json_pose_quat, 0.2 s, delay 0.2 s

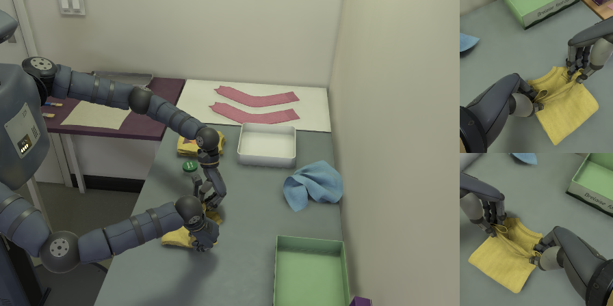R 608 -69 48, -50 33 -80, 87 18 -46, 2, tips 14 36 126, 19 53 126, 3 53 127, -13 48 122, -28 49 109. L 608 48 47, -50 -32 -80, -86 19 46, 0, tips 15 -37 126, 20 -53 126, 5 -51 127, -13 -47 122, -28 -49 109. Base. Camera 802 -962 1042, -8 79 -60, 99 11 1
{"right": {"position": [0.608, -0.069, 0.048], "rotation": [0.312, -0.638, -0.703, 0.047], "gripper": 0.002, "thumb": [0.014, 0.036, 0.126], "index": [0.019, 0.053, 0.126], "middle": [0.003, 0.053, 0.127], "ring": [-0.013, 0.048, 0.122], "little": [-0.028, 0.049, 0.109]}, "left": {"position": [0.608, 0.048, 0.047], "rotation": [0.311, 0.633, -0.707, -0.050], "gripper": 0.000, "thumb": [0.015, -0.037, 0.126], "index": [0.020, -0.053, 0.126], "middle": [0.005, -0.051, 0.127], "ring": [-0.013, -0.047, 0.122], "little": [-0.028, -0.049, 0.109]}, "base": [0.000, 0.000, 0.000]}

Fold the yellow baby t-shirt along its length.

{"right": {"position": [0.611, -0.069, 0.040], "rotation": [0.312, -0.638, -0.703, 0.048], "gripper": 0.000, "thumb": [0.017, 0.062, 0.115], "index": [0.020, 0.040, 0.121], "middle": [0.005, 0.044, 0.123]}, "left": {"position": [0.609, 0.049, 0.040], "rotation": [0.313, 0.634, -0.706, -0.052], "thumb": [0.017, -0.063, 0.116], "index": [0.020, -0.039, 0.121], "middle": [0.005, -0.042, 0.123], "little": [-0.027, -0.049, 0.109]}}
